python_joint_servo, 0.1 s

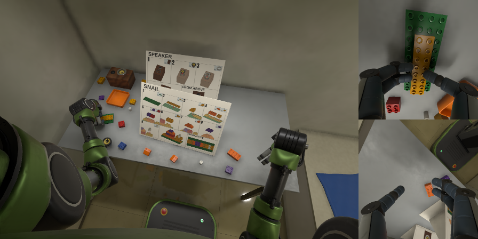R joints 10 -8 126 -18 -86 -150, 426 -309 910, -3 6 -100, -73 69 6, 56, tips 0 -37 145, 12 36 147, -12 36 147. L joints 41 14 75 16 -50 156, 513 557 775, 4 1 -100, 92 39 4, 18, tips 0 18 128, 12 -17 130, -12 -17 131. Torso joints 645. Base. Head 12 59. Camera 96 13 1635, 50 11 -86, 21 -98 0
right.servo_j([0.173, -0.140, 2.197, -0.317, -1.498, -2.615])
right.gripper.move(0.056)
right.move_thumb(0.000, -0.037, 0.145)
right.move_index(0.012, 0.036, 0.147)
right.move_middle(-0.012, 0.036, 0.147)
left.servo_j([0.707, 0.253, 1.314, 0.274, -0.873, 2.731])
left.gripper.move(0.018)
left.move_thumb(0.000, 0.018, 0.128)
left.move_index(0.012, -0.017, 0.130)
left.move_middle(-0.012, -0.017, 0.131)
torso.move(0.645)
base.move(0.000, 0.000, 0.000)
head.move(0.208, 1.030)

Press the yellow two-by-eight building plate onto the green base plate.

right.servo_j([0.170, -0.137, 2.197, -0.318, -1.502, -2.614])
left.servo_j([0.704, 0.255, 1.304, 0.271, -0.873, 2.734])
left.gripper.move(0.002)
left.move_thumb(0.000, 0.011, 0.125)
left.move_index(0.012, -0.009, 0.127)
left.move_middle(-0.012, -0.009, 0.127)
head.move(0.207, 1.030)
